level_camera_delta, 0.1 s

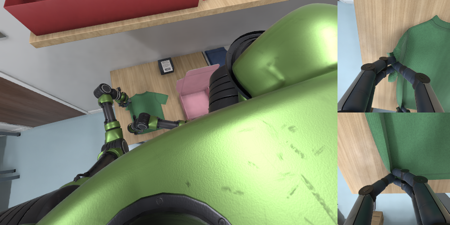R -228 836 130, -9 100 -2, 96 9 25, 0, tips 0 -6 146, 12 6 147, -12 5 147. L -330 809 330, -9 100 -2, 96 9 25, 0, tips 0 7 145, 12 -4 147, -12 -4 146. Base. Camera 1670, 0 95 31, 100 0 0

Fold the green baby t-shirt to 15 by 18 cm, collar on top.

R506497502498500506501t500527484i500479489m500480489 L519487505498500507500t500475485i500521489m500519490
